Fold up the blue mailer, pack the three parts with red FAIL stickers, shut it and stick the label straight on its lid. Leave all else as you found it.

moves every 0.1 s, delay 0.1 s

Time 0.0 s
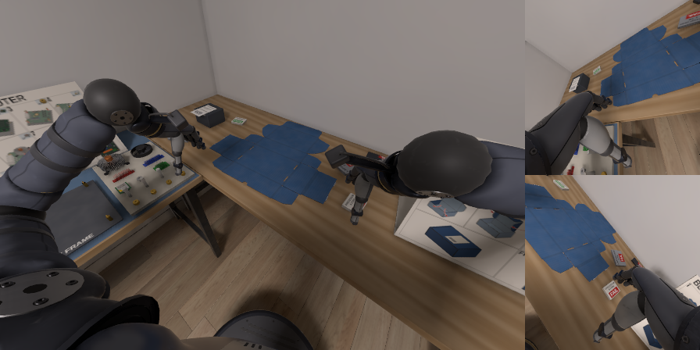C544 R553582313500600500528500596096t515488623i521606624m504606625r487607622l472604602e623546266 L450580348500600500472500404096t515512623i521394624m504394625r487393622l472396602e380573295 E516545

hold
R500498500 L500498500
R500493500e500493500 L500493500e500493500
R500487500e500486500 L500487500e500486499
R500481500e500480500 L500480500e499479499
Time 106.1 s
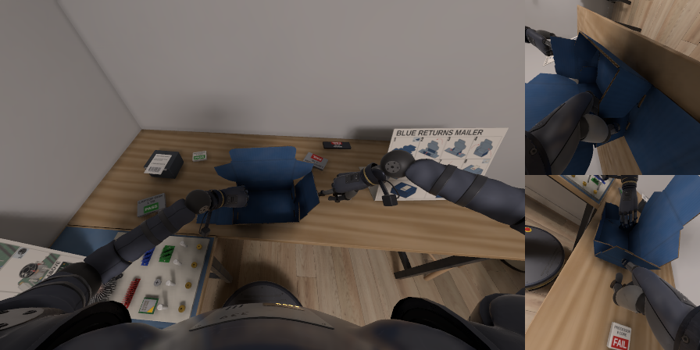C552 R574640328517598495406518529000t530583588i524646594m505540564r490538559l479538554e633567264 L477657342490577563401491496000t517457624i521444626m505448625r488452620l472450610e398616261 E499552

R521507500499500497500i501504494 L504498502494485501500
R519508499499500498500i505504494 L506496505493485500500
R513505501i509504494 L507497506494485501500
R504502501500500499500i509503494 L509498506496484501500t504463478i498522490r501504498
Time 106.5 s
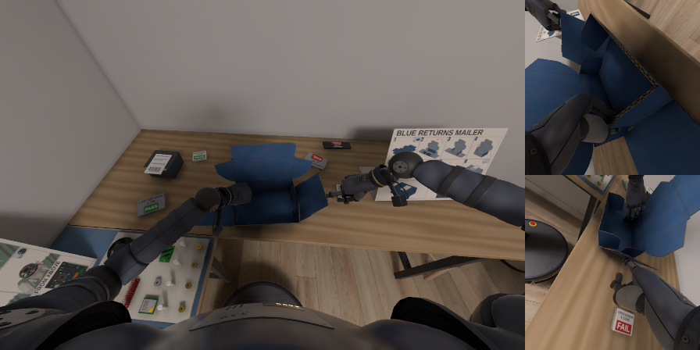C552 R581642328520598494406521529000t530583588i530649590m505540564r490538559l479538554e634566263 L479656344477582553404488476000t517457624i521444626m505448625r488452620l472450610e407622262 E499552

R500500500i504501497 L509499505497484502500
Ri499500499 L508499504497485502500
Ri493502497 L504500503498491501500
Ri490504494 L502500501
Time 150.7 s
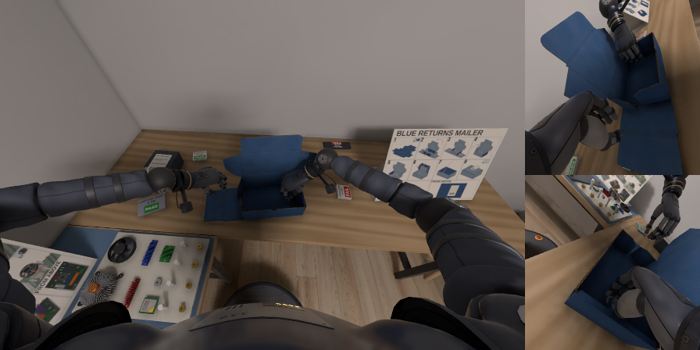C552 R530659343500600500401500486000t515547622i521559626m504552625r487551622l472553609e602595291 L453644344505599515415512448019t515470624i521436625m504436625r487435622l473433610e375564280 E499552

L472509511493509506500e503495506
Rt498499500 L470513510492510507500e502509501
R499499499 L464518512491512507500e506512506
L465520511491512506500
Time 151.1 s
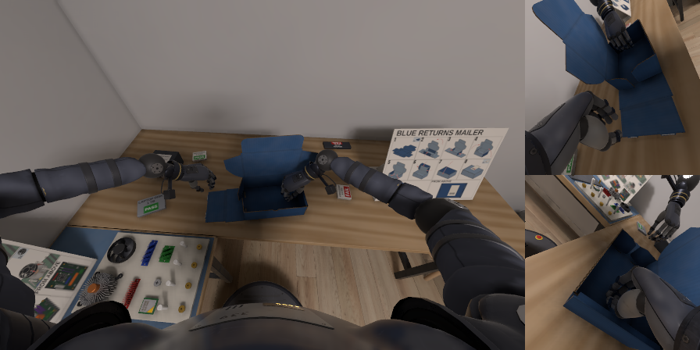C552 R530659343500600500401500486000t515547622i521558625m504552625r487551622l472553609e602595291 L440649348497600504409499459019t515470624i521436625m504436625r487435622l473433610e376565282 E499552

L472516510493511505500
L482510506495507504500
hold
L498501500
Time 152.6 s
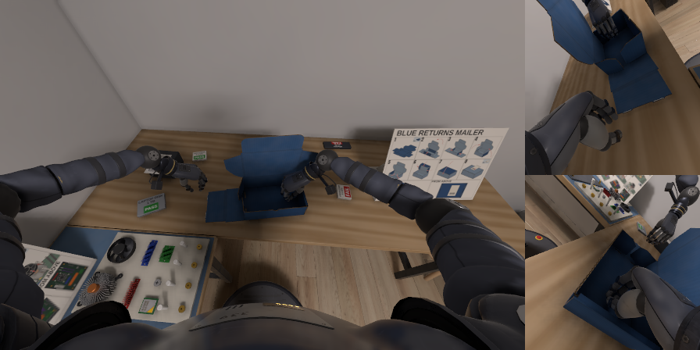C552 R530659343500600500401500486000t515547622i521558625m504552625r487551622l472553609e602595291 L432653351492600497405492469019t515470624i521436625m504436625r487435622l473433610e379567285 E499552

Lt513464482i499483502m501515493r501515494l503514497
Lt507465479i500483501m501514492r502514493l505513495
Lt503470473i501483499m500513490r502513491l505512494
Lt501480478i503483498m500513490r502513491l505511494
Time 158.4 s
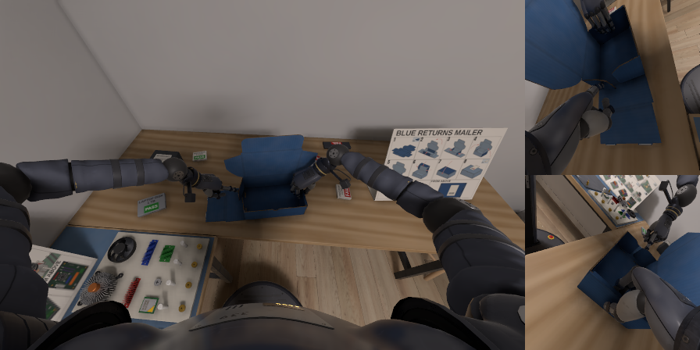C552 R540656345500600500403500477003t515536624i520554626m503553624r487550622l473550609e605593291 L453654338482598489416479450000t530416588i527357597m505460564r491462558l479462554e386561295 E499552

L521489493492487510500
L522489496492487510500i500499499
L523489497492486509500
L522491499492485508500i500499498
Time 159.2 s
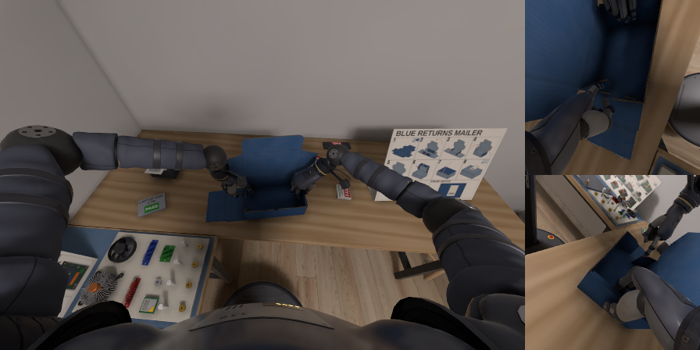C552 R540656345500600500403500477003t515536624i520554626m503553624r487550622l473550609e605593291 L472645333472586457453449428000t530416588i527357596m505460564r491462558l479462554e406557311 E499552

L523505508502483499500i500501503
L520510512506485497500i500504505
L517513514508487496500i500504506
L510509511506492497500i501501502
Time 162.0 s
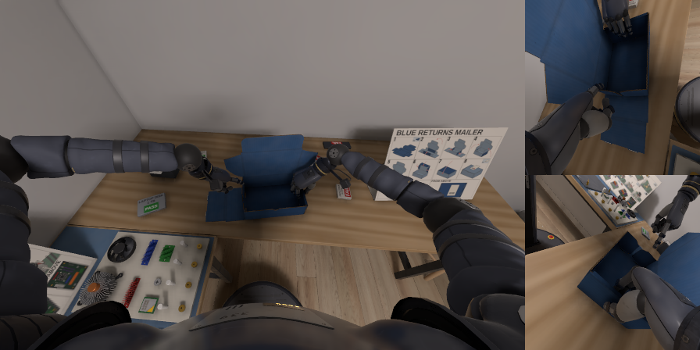C552 R540656345500600500403500477003t515536624i520554626m503553624r487550622l473550609e605593291 L461639334478595479431469434000t530416588i527357597m505460564r491462558l479462554e389553299 E499552

L474505495501507498500
L460508492501509497500
R500510500 L453510490502511497500e470499464
R500505500 L450511489502512497500
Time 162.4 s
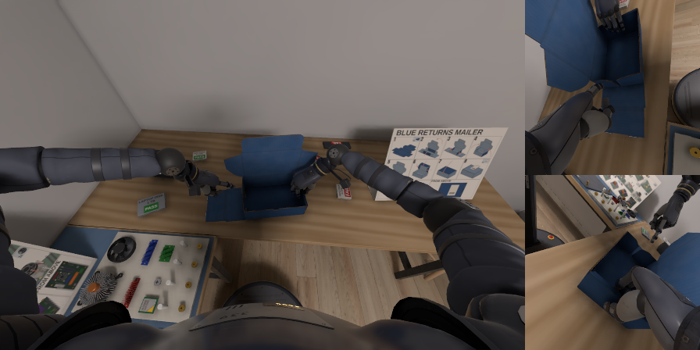C552 R540656345500600500403500477003t515536624i520554626m503553624r487550622l473550609e605593291 L446642331479596484422473443000t530416588i527357597m505460564r491462558l479462554e378553287 E499552

R500500501498500499500 L451510490502512497500
R500495504493500499500 L451510489501512497500
R499491507488500499500 L451511489502512498500
R499489510486500499500 L454518491502509499500
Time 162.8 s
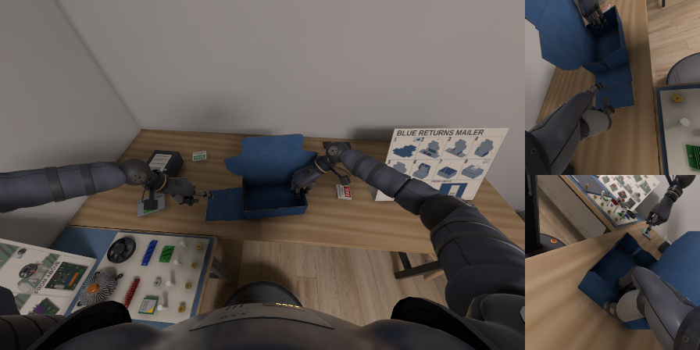C552 R540654346501600491403499477003t516536624i520555626m503553625r487550622l473550609e602592293 L425646325481598490413478457000t530416588i527357597m505460564r491462558l479462554e368555269 E499552

R499489510485500498500e475491523 L460525493501506499500
R499490511484500498500e471490524 L474530496
R499491511485501498500 L487531499
R499495506491500499500 L497530500
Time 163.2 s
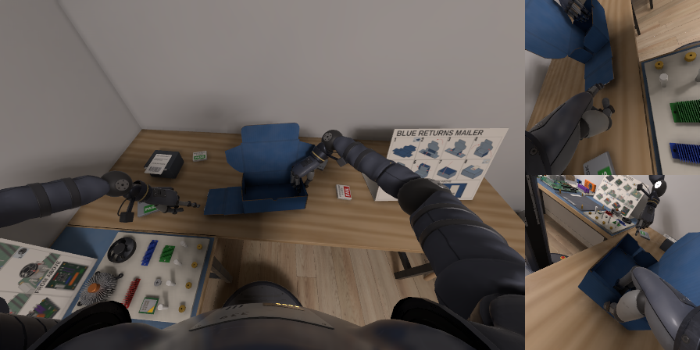C552 R540650349503595468403495478003t516536624i520555626m503553625r487550622l473550609e590588303 L413658324481598492410480461000t530416588i527357597m505460564r491462558l479462554e367559266 E499552

R500498502497500499500 L502526500e507508515
L510515500
L515504501
L518500502
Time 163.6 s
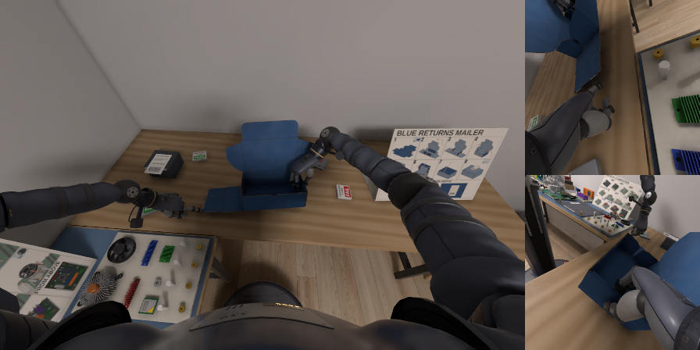C552 R539649350504594466403495478003t516536624i520555626m503553624r487550622l473550609e588588304 L417665324481598492410479461000t530416588i527357597m505460564r491462558l479462554e370561272 E499552

R500501499501500500500 L517499502
R501504496506500501500 L513495501
R501507492512500501500 L510491501
R501509489515500501500 L506493500i500499499
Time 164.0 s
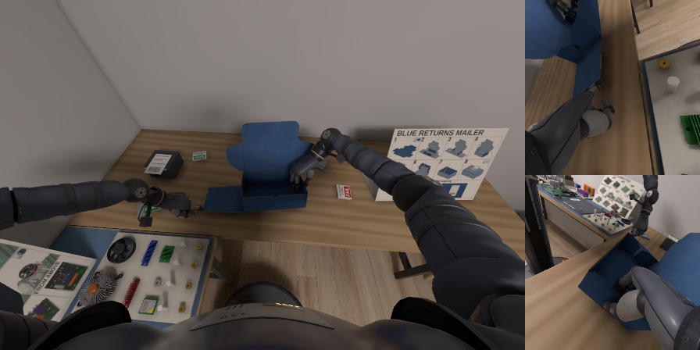C552 R540651348503597477403497477003t516536624i520555626m503553624r487550622l473550609e594589300 L423663325481598492410479461000t530416588i527357597m505460564r491462558l479462554e371560274 E499552

R501509489515500502500 L504495499
R501510490514500502500 L505491500i500498498
R500510492514500502500 L508483501i500499498
R500511494510500501500 L512473502
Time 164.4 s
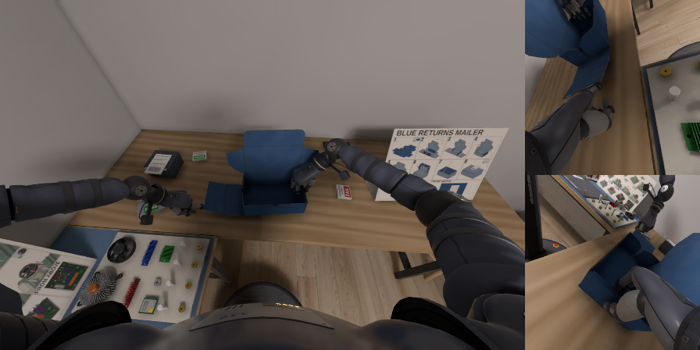C552 R540655345501600495403499477003t516536624i520555626m503553624r487550622l473550609e604592292 L425659325481598492410479461000t530416588i527356596m505460564r491462558l479462554e370559273 E499552

R500512497505500501500 L517467501i501498497e499486500
R500510498502500500500 L523467502i501499498
L528471504500500499500i501500500
L532477505500500498500i500502502
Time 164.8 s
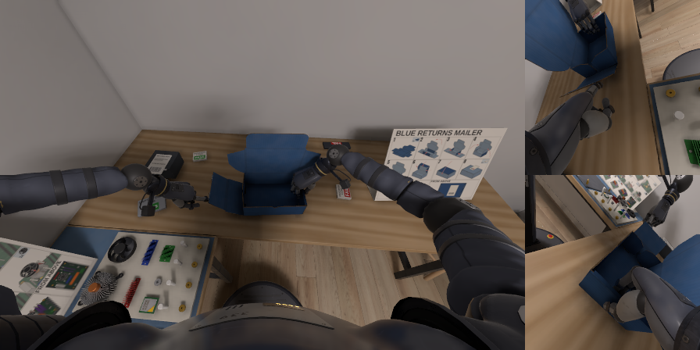C552 R540656345499600501403500477003t516536624i520555626m504552624r487549622l473550609e605592290 L435644326482598492410480461000t530416588i528356596m505460564r491462558l479462554e371554275 E499552

L535481505501500497500i500502503
L538487505501500496500i499501503
L538493505502500495500i498502503e512498520
L533497504502500495500i498498499
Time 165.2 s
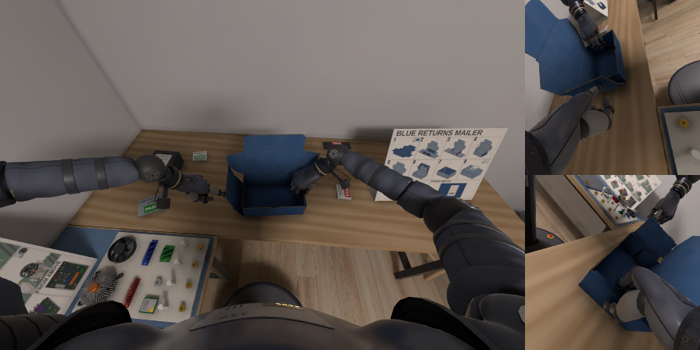C552 R540656345500600501403500477003t516536624i520555626m504552624r487549622l473550609e605592291 L451639328487599495409486461000t530416588i526360601m505460564r491462558l479462554e375553282 E499552

L526499504502500496500i499495494
L515500502i500492490
L505500501500500499500i502494492
Li503496493
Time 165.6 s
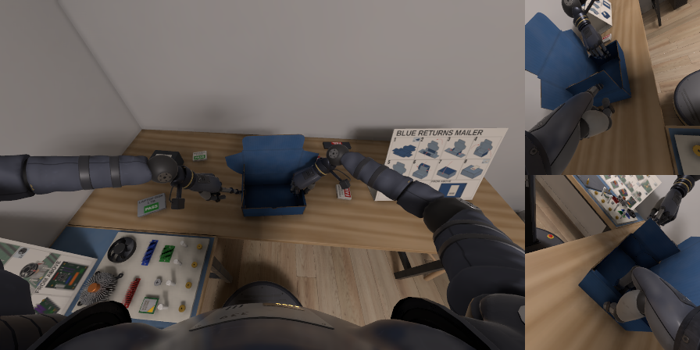C552 R540656345500600501403500477003t516536624i520555626m504552624r487549622l473550609e605592291 L456639328490599496409489460000t530416588i526354593m505460564r491462558l479462554e378553286 E499552

Li504498497
Lt498516517i500521519m500502516r499504516l502503512
Lt489559536i493575533m499476553r498482553l500495540
Lt489569534i492586526m499454558r496453560l495466553
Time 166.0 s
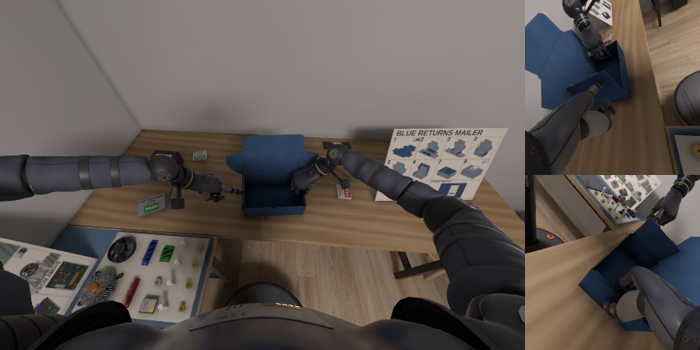C552 R540656345500600501403500477003t516536624i520555626m503553624r487549622l473550609e605592291 L456639328490599496409490460000t528433605i525378614m505462585r490466578l478468569e377553286 E499552

Lt489556519i495565507r498450543l495450541
Lt493531503i499529495m499477510l497458516
Li500492502m500489502r500488502l496478501
Lt498505500i501477504l498490499
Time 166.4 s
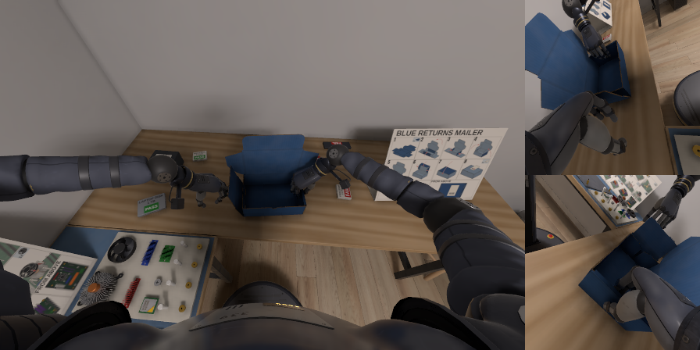C552 R540656345500600501403500477003t516536624i520555626m504553624r487549622l473550609e605592291 L456639328490599496409489460045t516490624i520441622m504419624r488416621l474418610e377553286 E499552

Lt499502500i501475504m500492501
Li501485501m500496500r500499500
hold
L502500502500500499500
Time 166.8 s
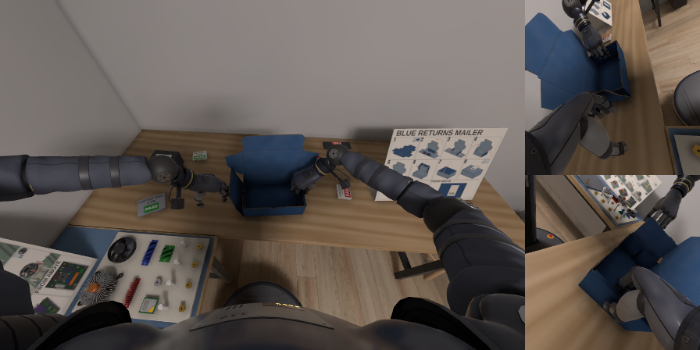C552 R540656345500600501403500477003t516536624i520555626m503553624r487549622l473550609e605592291 L456639328490599496409489460063t515492624i521416626m504411625r488414622l472412609e377553286 E499552

L510498507501499497500m500501500
L519495511502498495500
L529491516503498494500m500502500
L534490518503498493500
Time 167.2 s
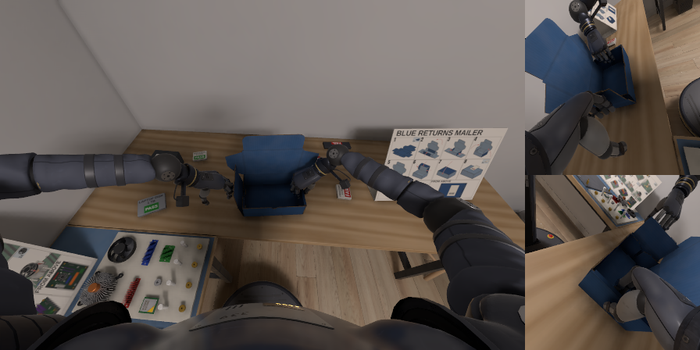C552 R540656345500600501403500477003t516536624i520555626m504552624r487549622l473550609e606592291 L464637332497600499409496458063t515492624i521415626m504413626r488414622l472412609e380554289 E499552

L534491516502500494500m500501500e518501520
L530494512501504498500m500501500e518497520
L527497509500509500500e521497521
L525501507500512501500
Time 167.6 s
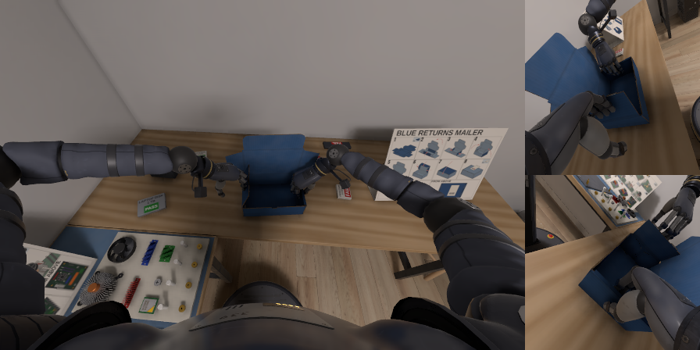C552 R540656345500600501403500477003t516536624i520555626m503553624r487549622l473550609e606592291 L478633337501600500406501466060t515492624i521418626m504415626r488414622l472412609e388554298 E499552

L523507507500515501500i500497500
L519514507500517501500i500495500
L513519506500517500500i500494500
L507524505500516500500i500493500
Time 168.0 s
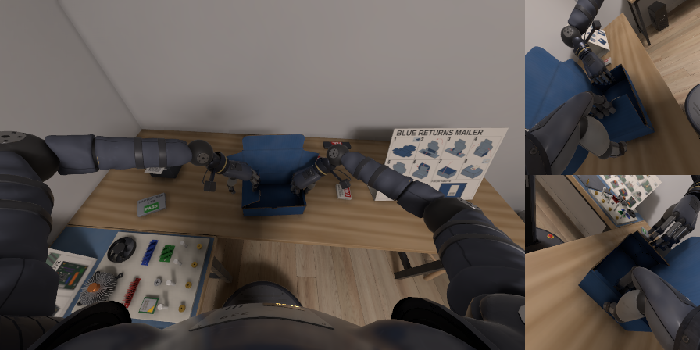C552 R540656345500600501403500477003t516536624i520555626m503553624r487549622l473550609e605592291 L485639340500600500401500489061t515492624i521416626m504415626r488414622l472412609e396559304 E499552

L502526503500511500500
L498526501500505500500i501496499
L494526502500503500500i501500500e503513499
L492525504500504500500i500502500
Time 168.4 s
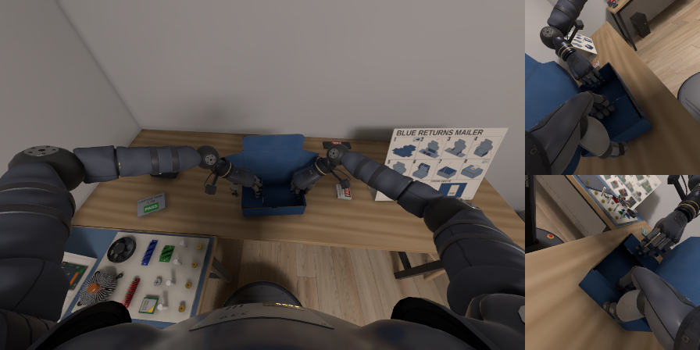C552 R540656345500600501403500477003t516536624i520555626m503553624r487549622l473550609e605592291 L484649340501600500400501497064t515492624i521412625m504414625r488414622l472412609e399568305 E499552

L490524506500507501500i500503500m500501500
L489523506500509501500
L492515505500507501500
hold
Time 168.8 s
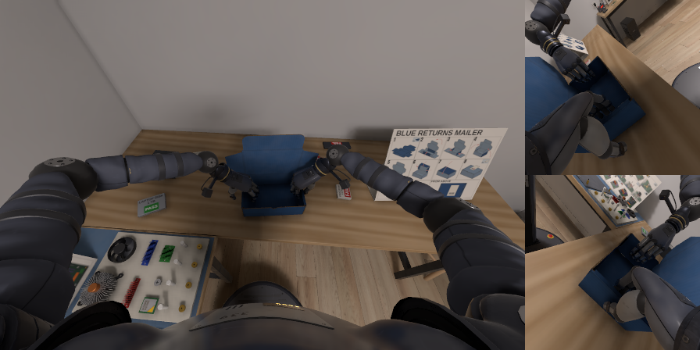C552 R540656345500600501403500477003t516536624i520555626m503553624r487549622l473550609e605592290 L481657342500600500400500508063t515492624i521413625m504414625r488414622l472412609e401575304 E499552

hold
Li499502501
Lt501491500i499500500m500499500r500507500l499501500
Lt503476500r499512501l497511502
Lt503472499r497509502l498516503
